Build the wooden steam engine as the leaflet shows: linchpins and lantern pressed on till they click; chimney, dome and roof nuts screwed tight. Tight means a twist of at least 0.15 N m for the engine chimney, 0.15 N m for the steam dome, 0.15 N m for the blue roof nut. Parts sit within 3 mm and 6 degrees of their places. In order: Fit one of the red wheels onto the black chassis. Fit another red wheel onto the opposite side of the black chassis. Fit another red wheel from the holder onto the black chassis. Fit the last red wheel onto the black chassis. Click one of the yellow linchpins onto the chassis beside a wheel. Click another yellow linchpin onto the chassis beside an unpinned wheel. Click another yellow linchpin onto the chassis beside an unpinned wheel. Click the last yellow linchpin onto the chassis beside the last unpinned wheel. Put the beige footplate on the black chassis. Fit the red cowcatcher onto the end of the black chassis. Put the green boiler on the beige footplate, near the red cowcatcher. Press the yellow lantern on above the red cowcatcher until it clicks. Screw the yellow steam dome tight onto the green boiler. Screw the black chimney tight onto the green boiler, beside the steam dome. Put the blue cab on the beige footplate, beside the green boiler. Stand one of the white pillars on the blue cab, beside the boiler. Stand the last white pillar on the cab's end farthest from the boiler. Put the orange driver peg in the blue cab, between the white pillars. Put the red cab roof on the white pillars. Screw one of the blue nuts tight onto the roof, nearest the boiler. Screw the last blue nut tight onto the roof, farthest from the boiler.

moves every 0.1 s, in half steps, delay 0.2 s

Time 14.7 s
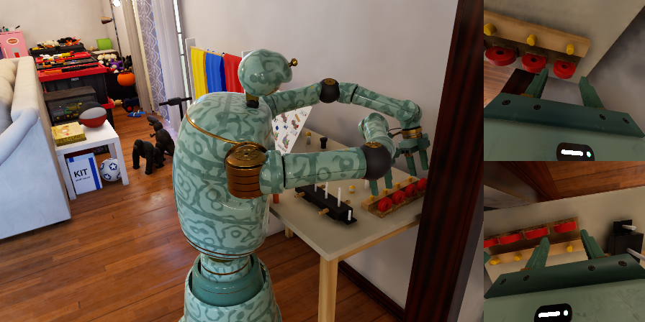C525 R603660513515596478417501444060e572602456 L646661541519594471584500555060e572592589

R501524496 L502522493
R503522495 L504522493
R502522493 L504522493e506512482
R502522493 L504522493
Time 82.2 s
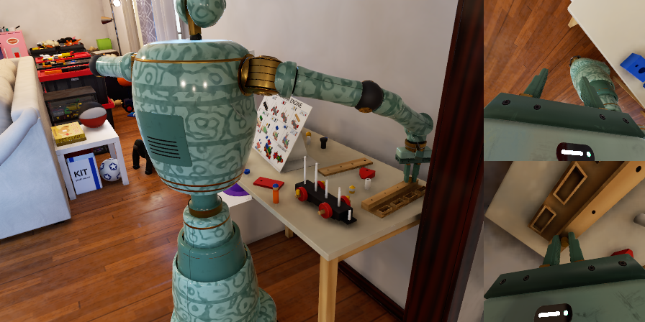C525 R641671549500600500400500502013e586579520 L413636654500600499586500449062e346563631

hold
hold
hold
R501498501
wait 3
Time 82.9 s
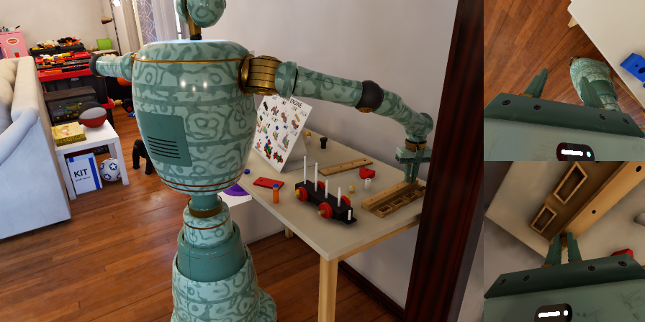C525 R641671549500600500400500502012e586579520 L413636654500600499586500449062e346563631

R500470500
R497442500
R483438488
R467448477
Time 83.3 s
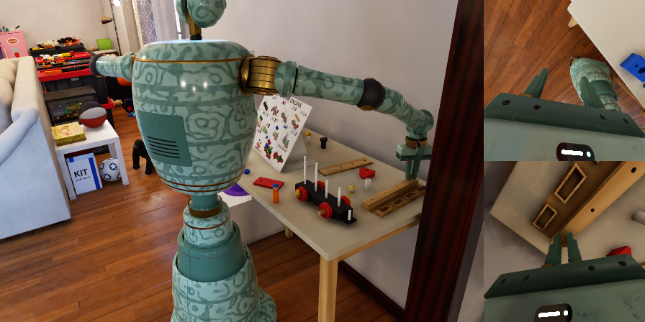C525 R641667549500600500400500502012e586577519 L413636654500600499586500449062e346563631

R443454460499500501500
R425462447
R429474449
R446484460
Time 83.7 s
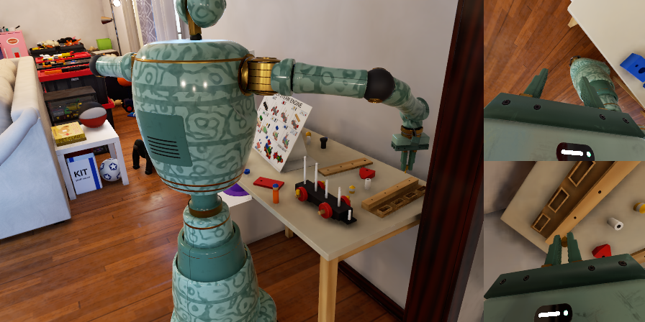C525 R632655543501600500400501502012e586567502 L413636654500600499586500449062e346563631

R471494478500502503500
hold
hold
R499500499
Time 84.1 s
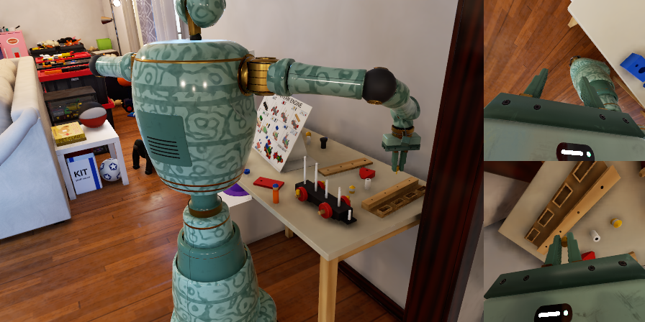C525 R623652536500600500400500503012e582563487 L413636654500600499586500449062e346563631

B501501499
B503509490
B509522474
B515534458
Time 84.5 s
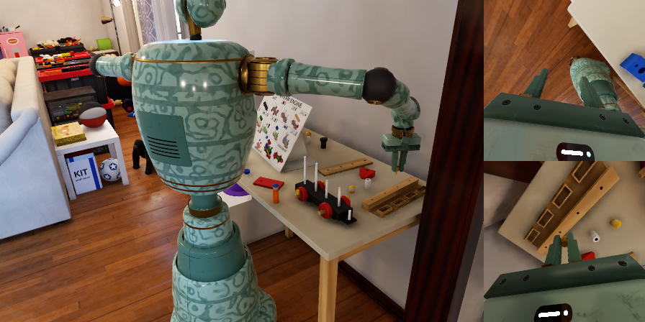C525 R623652536500600500400500503012e582563487 L413636654500600499586500448062e347563631

B519543447
B520546443
B520544444
B517537453
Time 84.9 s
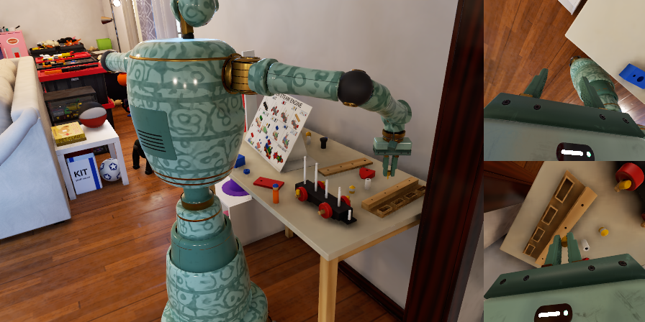C525 R611652527500600500401500517012e566563484 L419636673500600499578500437062e350563655

B511526469
B504512486
hold
hold
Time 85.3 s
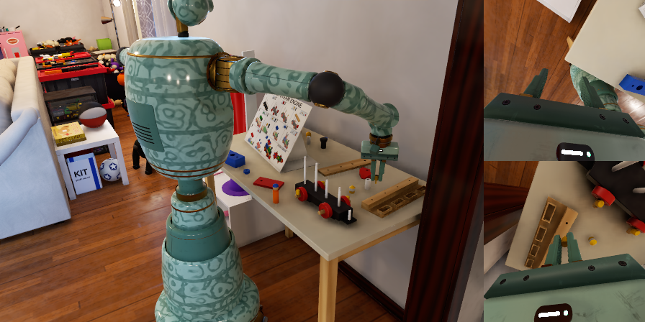C525 R600652521500600500404500529012e548563483 L428636689500600499569499428062e357563683

hold
hold
hold
hold
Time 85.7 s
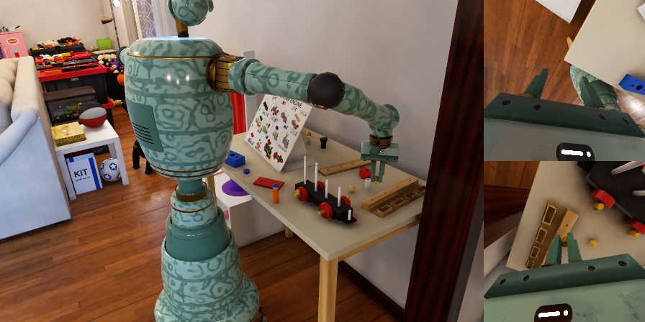C525 R600652520500600500404500529012e547563483 L428636689500600499569500428062e357563684

hold
hold
hold
R478500479500508500500
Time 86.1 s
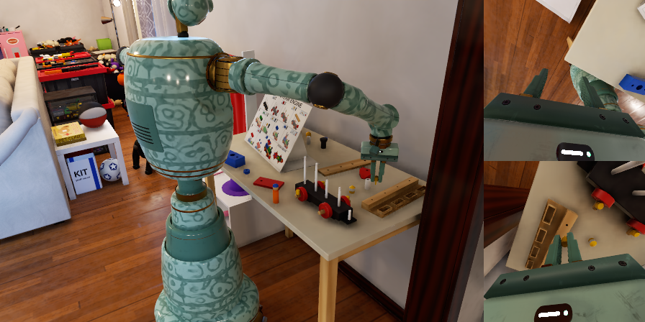C525 R600652520500600500404500529012e547563483 L428636688500600499569500428062e357563684

R453502457500516500500
R431502437500524500500
R415502427499530502500
R407504427499534502500e423482439
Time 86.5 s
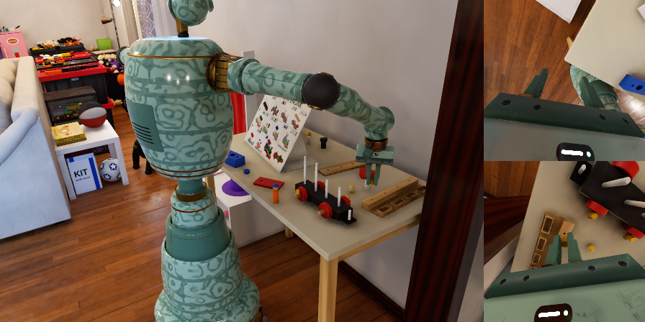C525 R593653514500600500407500537012e543562479 L428636688500600499569500428062e357563684

R404506434499538502500e416486442
R407506460499540502500
R415510490502542501500
R416516514500544500500
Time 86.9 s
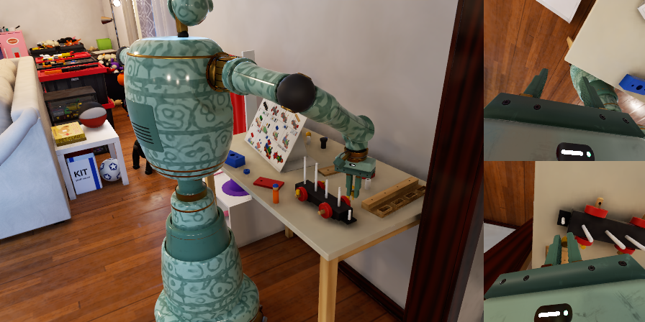C525 R573653499500600499420501561012e526559465 L428636688500600499569500428062e357563684

R421520529501544498500
R437518530501536498500e484512495
R457516525502526501500
R478510513502514501500
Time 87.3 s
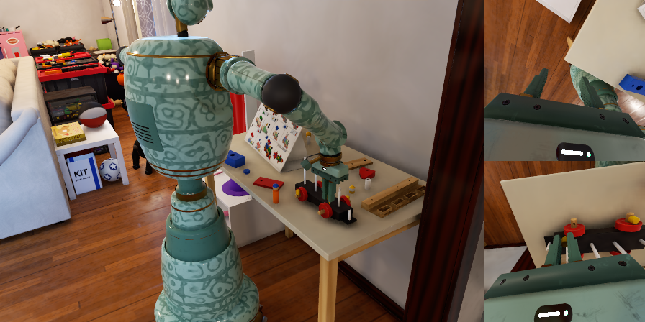C525 R555657502501600499444501583012e517557460 L428636688500600499569500428062e357562684

R493502503
hold
hold
hold
